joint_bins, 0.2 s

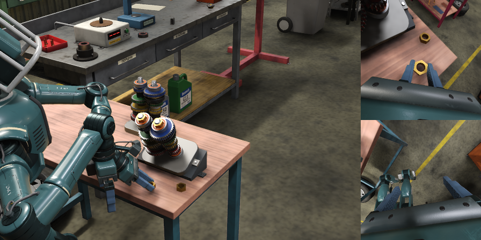R joints 107 88 -79 132 -70 110 -133, 279 -348 224, -1 0 -100, 0 -100 0, 110. L joints 79 7 -104 104 -151 79 97, 463 -77 32, 69 -16 -70, -22 -98 1, 31. Torso joints 336. Base. Camera 150 -1395 985, 27 84 -46, 95 -32 -2

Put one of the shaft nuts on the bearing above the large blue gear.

128 128 128 128 128 128 128 255 136 131 137 153 137 150 132 0 128 128 128 128
